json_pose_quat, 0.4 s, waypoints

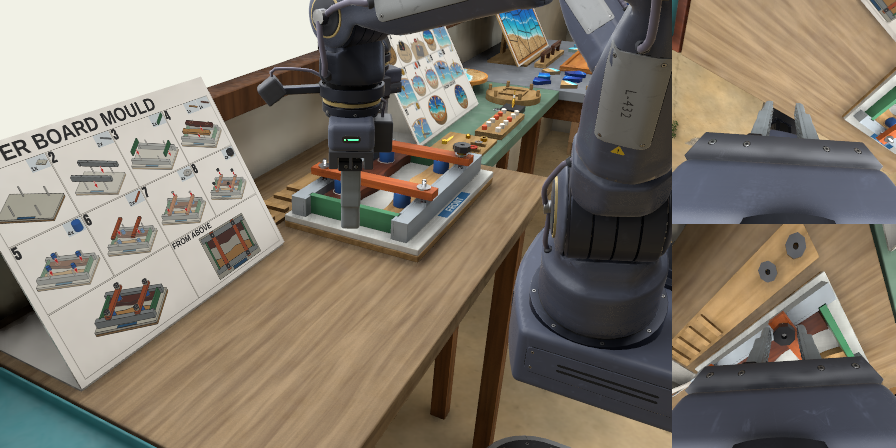R 568 -214 106, 0 0 -100, -52 -85 0, 37. L 331 298 192, 0 0 -100, 48 -88 0, 31. Base. Camera 5 892 515, 45 -77 -45, -86 -50 0
{"right": {"position": [0.568, -0.214, 0.106], "rotation": [0.001, 0.963, -0.271, 0.001], "gripper": 0.037}, "left": {"position": [0.331, 0.298, 0.192], "rotation": [0.001, 0.969, 0.249, 0.000], "gripper": 0.031}, "base": [0.000, 0.000, 0.000]}

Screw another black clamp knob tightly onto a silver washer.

{"right": {"position": [0.567, -0.214, 0.106], "rotation": [0.001, 0.962, -0.273, 0.001], "gripper": 0.000}, "left": {"position": [0.330, 0.298, 0.192], "rotation": [0.001, 0.967, 0.255, 0.000]}}
